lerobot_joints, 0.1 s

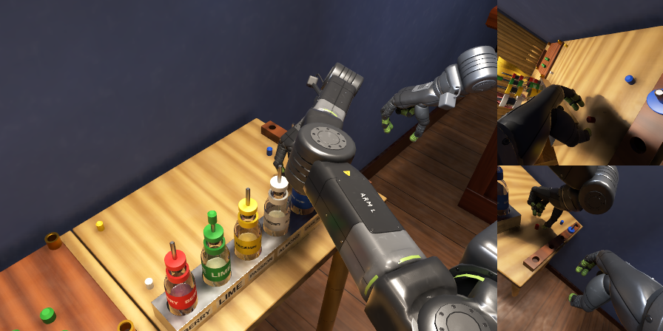R joints 111 66 -102 127 -109 62 -131, 439 -219 122, 0 0 -100, 95 31 0, 45, tips 15 17 124, 23 76 125, 6 77 126, -10 40 66, -21 39 59. L joints 95 -12 -103 44 79 -114 125, 532 8 50, -21 4 -98, -22 -98 0, 45, tips 15 -17 124, 23 -77 125, 6 -77 125, -10 -40 66, -21 -39 59. Torso joints 266. Base. Camera -27 530 775, 60 -41 -69, -56 -83 0
{"right_j1.pos": 110.6, "right_j2.pos": 66.2, "right_j3.pos": -102.4, "right_j4.pos": 126.7, "right_j5.pos": -109.5, "right_j6.pos": 61.9, "right_j7.pos": -131.4, "right_grip.pos": 47, "right_thumb_x.pos": 14.7, "right_thumb_y.pos": 16.7, "right_thumb_z.pos": 124.3, "right_index_x.pos": 23.5, "right_index_y.pos": 76.3, "right_index_z.pos": 125.3, "right_middle_x.pos": 6.3, "right_middle_y.pos": 77.1, "right_middle_z.pos": 125.6, "right_ring_x.pos": -10.3, "right_ring_y.pos": 39.9, "right_ring_z.pos": 66.1, "right_little_x.pos": -21.2, "right_little_y.pos": 39.4, "right_little_z.pos": 59.3, "left_j1.pos": 94.7, "left_j2.pos": -11.8, "left_j3.pos": -102.9, "left_j4.pos": 43.9, "left_j5.pos": 79.2, "left_j6.pos": -114.0, "left_j7.pos": 125.1, "left_grip.pos": 47, "left_thumb_x.pos": 14.5, "left_thumb_y.pos": -16.6, "left_thumb_z.pos": 124.0, "left_index_x.pos": 23.5, "left_index_y.pos": -76.7, "left_index_z.pos": 125.1, "left_middle_x.pos": 6.2, "left_middle_y.pos": -77.0, "left_middle_z.pos": 125.3, "left_ring_x.pos": -9.8, "left_ring_y.pos": -40.2, "left_ring_z.pos": 66.0, "left_little_x.pos": -21.1, "left_little_y.pos": -39.0, "left_little_z.pos": 59.3, "t1.pos": 265.7, "forward.pos": 0.0, "left.pos": 0.0, "turn_left.pos": 0.0}

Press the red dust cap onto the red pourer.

{"right_j1.pos": 110.6, "right_j2.pos": 66.2, "right_j3.pos": -102.4, "right_j4.pos": 126.7, "right_j5.pos": -109.5, "right_j6.pos": 61.9, "right_j7.pos": -131.4, "right_grip.pos": 47, "right_thumb_x.pos": 14.8, "right_thumb_y.pos": 16.2, "right_thumb_z.pos": 124.2, "right_index_x.pos": 23.5, "right_index_y.pos": 76.4, "right_index_z.pos": 125.3, "right_middle_x.pos": 6.3, "right_middle_y.pos": 77.5, "right_middle_z.pos": 125.5, "right_ring_x.pos": -10.3, "right_ring_y.pos": 39.9, "right_ring_z.pos": 66.2, "right_little_x.pos": -21.6, "right_little_y.pos": 39.4, "right_little_z.pos": 58.6, "left_j1.pos": 93.7, "left_j2.pos": -11.6, "left_j3.pos": -103.1, "left_j4.pos": 44.0, "left_j5.pos": 78.8, "left_j6.pos": -113.6, "left_j7.pos": 125.8, "left_grip.pos": 38, "left_thumb_x.pos": 14.5, "left_thumb_y.pos": -21.6, "left_thumb_z.pos": 124.0, "left_index_x.pos": 23.5, "left_index_y.pos": -72.7, "left_index_z.pos": 125.1, "left_middle_x.pos": 6.2, "left_middle_y.pos": -72.0, "left_middle_z.pos": 125.3, "left_ring_x.pos": -9.9, "left_ring_y.pos": -40.2, "left_ring_z.pos": 65.1, "left_little_x.pos": -20.8, "left_little_y.pos": -38.9, "left_little_z.pos": 59.3, "t1.pos": 265.7, "forward.pos": 0.1, "left.pos": 0.1, "turn_left.pos": 0.0}
